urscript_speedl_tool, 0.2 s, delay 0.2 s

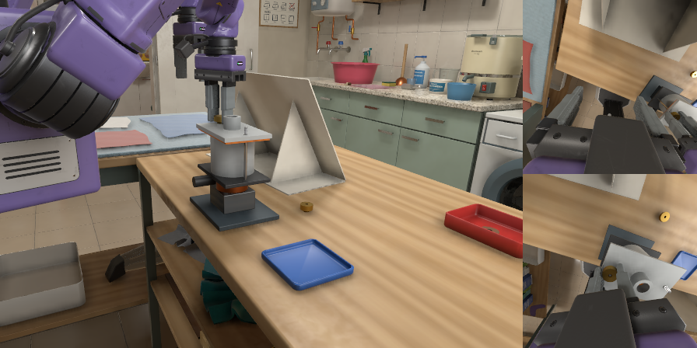R -82 138 809, 0 100 0, 85 0 -52, 26. L -171 70 1006, 0 100 0, 68 0 -74, 94. Base. Camera 328, 1 31 95, 100 -2 0

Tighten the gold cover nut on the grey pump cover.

speedl(in_tool([0.000, 0.000, 0.000, 0.00, 0.00, 0.06]), a=5) # right
rq_move(255) # right
speedl(in_tool([0.001, -0.002, 0.001, 0.00, 0.00, 0.00]), a=5) # left
rq_move(0) # left
set_base([0.000, 0.000, 0.00])
